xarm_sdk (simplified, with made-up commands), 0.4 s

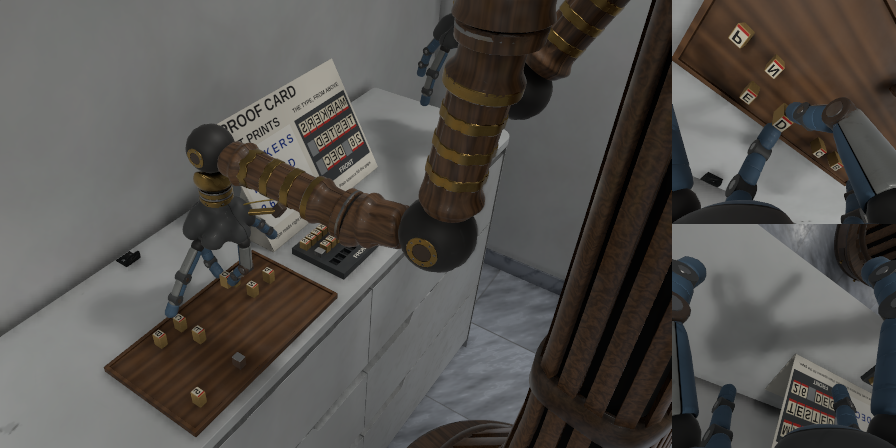R 568 -350 1122, 0 0 -100, 0 100 0, 195, tips 0 -110 179, 109 0 179, 0 109 179, -109 0 179. L 517 374 978, 0 1 -100, -98 -21 0, 16, tips 0 17 179, 138 0 164, 0 -19 180, -138 0 164. Camera -300 833 1826, 58 -53 -62, -67 -74 1
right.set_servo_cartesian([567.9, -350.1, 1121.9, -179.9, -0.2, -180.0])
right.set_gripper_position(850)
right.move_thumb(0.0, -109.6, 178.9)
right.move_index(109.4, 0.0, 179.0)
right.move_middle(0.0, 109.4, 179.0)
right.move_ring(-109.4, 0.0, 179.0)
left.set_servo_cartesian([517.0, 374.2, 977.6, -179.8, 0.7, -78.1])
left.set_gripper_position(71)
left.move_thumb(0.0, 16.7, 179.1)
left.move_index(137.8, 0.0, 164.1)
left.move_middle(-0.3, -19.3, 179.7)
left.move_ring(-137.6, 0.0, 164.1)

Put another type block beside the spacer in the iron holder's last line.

right.set_servo_cartesian([568.6, -349.8, 1121.8, -179.9, -0.1, -179.9])
left.set_servo_cartesian([500.8, 277.4, 977.0, -180.1, -0.1, -78.1])
left.set_gripper_position(7)
left.move_thumb(0.0, 13.5, 177.6)
left.move_index(137.4, 0.0, 164.3)
left.move_middle(-0.3, -14.6, 177.7)
left.move_ring(-137.4, 0.0, 164.3)
